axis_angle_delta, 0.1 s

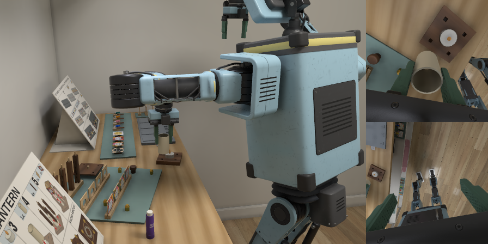R 417 -113 491, 0 0 -100, 0 -100 0, 110. L 350 311 112, 1 1 -100, -36 -93 -1, 43. Base. Camera -634 963 578, 76 -57 -31, -60 -80 1

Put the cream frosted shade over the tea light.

right position: 0.0 0.0 0.0
left position: 2.5 -3.8 -0.2; rotation: -0.08 -0.04 -1.00 3.4; gripper: 3.3
base: 0.0 0.0 0.0
